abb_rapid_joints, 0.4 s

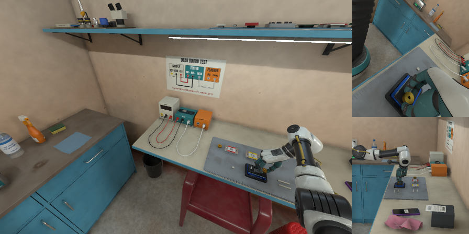R joints 49 33 47 59 -106 -96, 504 -430 51, 0 0 -100, 13 99 0, 18, tips 16 30 124, 24 64 125, 6 64 125, -10 43 56, -22 42 51. Torso joints 412. Base. Camera 85 0 653, 82 3 -57, 4 -100 0
MoveAbsJ [49.1,32.9,46.5,58.7,-106.4,-96.2], vmax, fine, tool0;
g_MoveTo 18.2;
Set_thumb [15.7,30.5,123.8];
Set_index [24.1,63.5,125.4];
Set_middle [5.6,63.8,124.7];
Set_ring [-10.4,42.7,55.9];
Set_little [-21.9,41.8,50.9];
Set_torso [412.1];
Set_base [0.0,0.0,0.0];

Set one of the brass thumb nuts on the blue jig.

MoveAbsJ [28.8,40.4,74.6,68.5,-86.7,-57.8], vmax, fine, tool0;
g_MoveTo 3.5;
Set_thumb [16.2,42.5,119.9];
Set_index [22.7,56.1,123.3];
Set_middle [6.2,58.0,123.0];
Set_ring [-10.6,43.0,55.7];
Set_little [-21.3,41.0,51.2];
Set_base [0.1,0.0,0.0];
